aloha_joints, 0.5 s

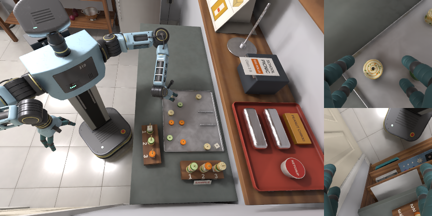R joints 143 70 -116 138 -61 94 132, 302 -219 274, 0 0 -100, -39 92 0, 112, tips 19 -66 131, 19 66 131, -19 66 131, -19 -66 131. L joints 102 67 -128 116 -120 97 58, 385 436 76, -6 64 -77, 99 10 0, 64, tips 19 40 132, 19 -40 131, -19 -40 131, -19 40 131. Torso joints 736. Base. Camera 765 -105 1027, -31 38 -87, 68 73 8
[1.788, 1.173, -2.242, 2.022, -2.093, 1.697, 1.020, 0.57, 0.019, 0.040, 0.132, 0.019, -0.040, 0.131, -0.019, -0.040, 0.131, -0.019, 0.040, 0.131, 2.499, 1.218, -2.032, 2.415, -1.058, 1.633, 2.312, 1.00, 0.019, -0.066, 0.131, 0.019, 0.066, 0.131, -0.019, 0.066, 0.131, -0.019, -0.066, 0.131, 0.736, 0.000, 0.000, 0.000]

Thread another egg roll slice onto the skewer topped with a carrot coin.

[1.719, 1.238, -2.221, 1.979, -2.135, 1.676, 1.020, 0.57, 0.019, 0.040, 0.132, 0.019, -0.040, 0.132, -0.019, -0.040, 0.131, -0.019, 0.040, 0.132, 2.497, 1.216, -2.034, 2.416, -1.061, 1.631, 2.313, 1.00, 0.019, -0.066, 0.131, 0.019, 0.066, 0.131, -0.019, 0.066, 0.131, -0.019, -0.066, 0.131, 0.737, 0.000, 0.000, 0.000]
